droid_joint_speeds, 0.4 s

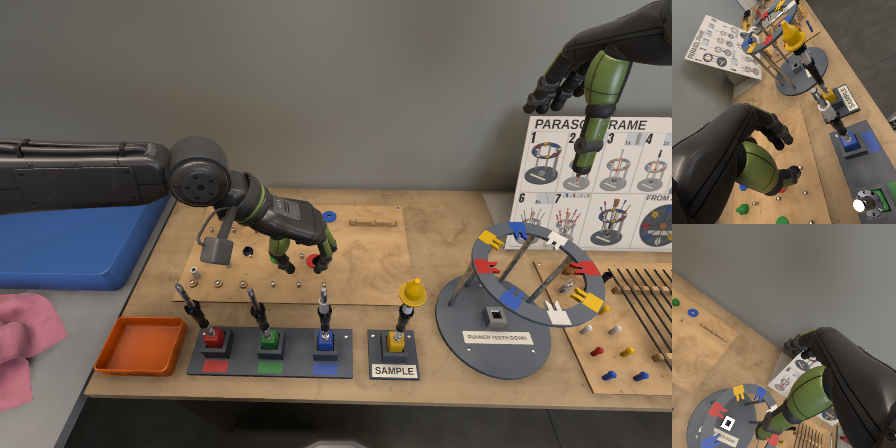R joints 108 63 -69 119 -95 98 -125, 423 -253 411, 0 0 -100, 100 0 0, 96, tips 15 -12 123, 21 106 124, 4 106 125, -13 107 122, -28 104 102. L joints 99 43 -107 116 99 -41 -13, 395 50 182, -1 0 -100, -17 98 0, 28, tips 15 -25 125, 24 -68 125, 7 -68 125, -10 -41 66, -22 -39 59. Torso joints 418. Base. Head 0 49. Camera 101 -2 618, 66 0 -75, 0 -100 0

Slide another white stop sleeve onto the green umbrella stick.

[0.00, 0.00, 0.00, 0.00, 0.00, 0.00, 0.00, 0.00, 0.000, 0.000, 0.000, 0.000, 0.000, 0.000, 0.000, 0.000, 0.000, 0.000, 0.000, 0.000, 0.000, 0.000, 0.000, -0.24, 0.25, -0.03, -0.41, 0.24, 0.03, -0.60, 0.71, 0.000, 0.000, 0.000, 0.000, 0.000, 0.000, 0.000, 0.000, 0.000, 0.000, 0.000, 0.000, 0.000, 0.000, 0.000, 0.001, 0.000, 0.000, 0.000, 0.00, 0.00]
